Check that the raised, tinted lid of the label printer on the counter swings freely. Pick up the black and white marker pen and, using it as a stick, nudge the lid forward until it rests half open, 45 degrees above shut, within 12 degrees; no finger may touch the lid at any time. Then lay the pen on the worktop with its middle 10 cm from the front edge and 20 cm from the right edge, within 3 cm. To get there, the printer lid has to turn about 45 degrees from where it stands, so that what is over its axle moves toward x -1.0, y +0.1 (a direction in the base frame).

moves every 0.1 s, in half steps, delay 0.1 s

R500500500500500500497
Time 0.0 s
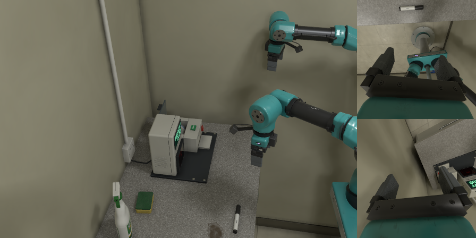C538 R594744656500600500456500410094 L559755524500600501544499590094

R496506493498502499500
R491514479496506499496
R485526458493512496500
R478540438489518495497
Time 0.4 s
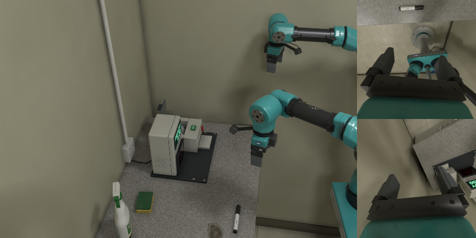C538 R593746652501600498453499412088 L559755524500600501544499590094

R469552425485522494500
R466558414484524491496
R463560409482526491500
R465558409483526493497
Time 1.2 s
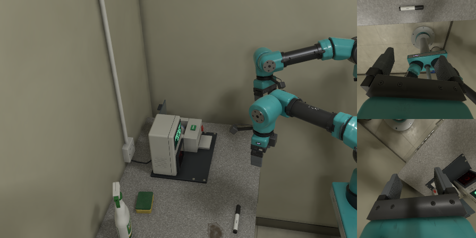C538 R579770615507596473424488436075 L559755524500600501544499590094

R464558413483524493500
R465558411483524493496
R463558411483526493500
R462558413481526493497
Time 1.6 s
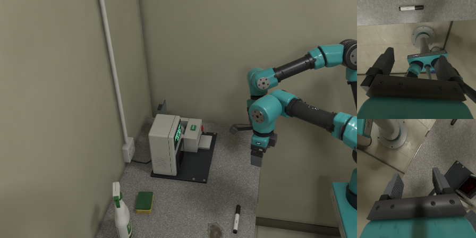C538 R571783596506592461413486453068 L559755524500600501544499590094

R460558412481526493500
R462556413483526493497
R461558410483526493500
R460556412483526493497
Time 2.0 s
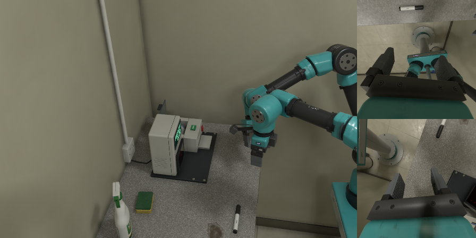C538 R563796576503585448405487473062 L559755524500600501544499590094

R460556414483526493500
R460558412483526493497
R462558414483526493500
R460558412483526493496
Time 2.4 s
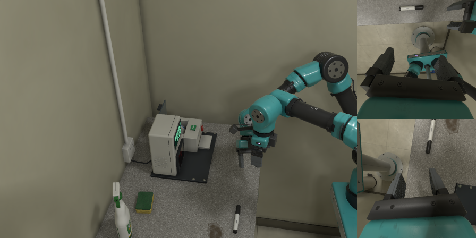C538 R554809556497578438401491494056 L559755524500600501544499590094

R460556414483526495500
R460558414483526495500
R463554425485522494500
R470554437487518494500
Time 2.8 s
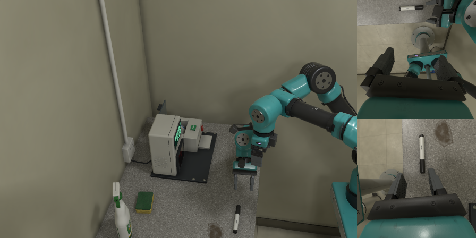C538 R547820540489572431401496511052 L559755524500600501544499590094

R480544461490512497500
R487530480496506501500
R493516494
R499508498500502500500
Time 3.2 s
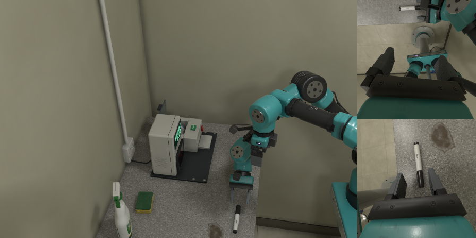C538 R543830530484567428402500521052 L559755524500600501544499590094

hold
hold
hold
R496506499
R492514498500500500496
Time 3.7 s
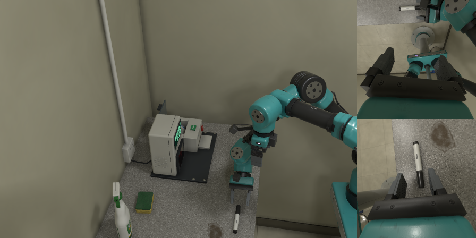C538 R543830530484567428402500522052 L559755524500600501544499590094

R491522495
R493528494500498500491
R495530496
R496526499500500500497
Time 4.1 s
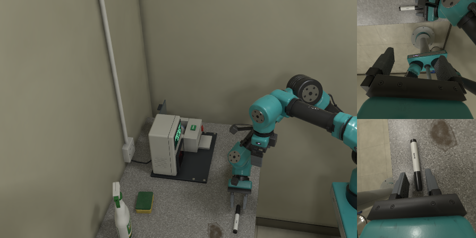C538 R541836529485567428402500521039 L559755524500600501544499590094

R498518499
R501510498
hold
hold
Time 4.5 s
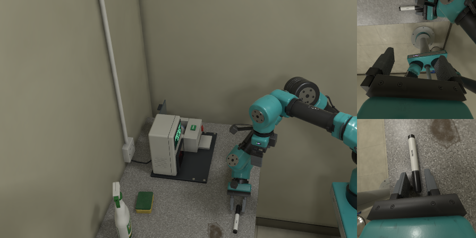C538 R541839528484567428402500521036 L559755524500600501544499590094

R500500500500500500464
hold
hold
hold
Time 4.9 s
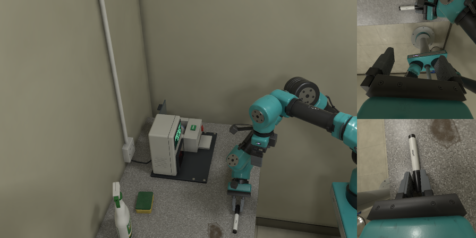C538 R541839528484567428402500521020 L559755524500600501544499590094

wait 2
R499490502
R501478504
R500466516503500503500
R498458535509500505500
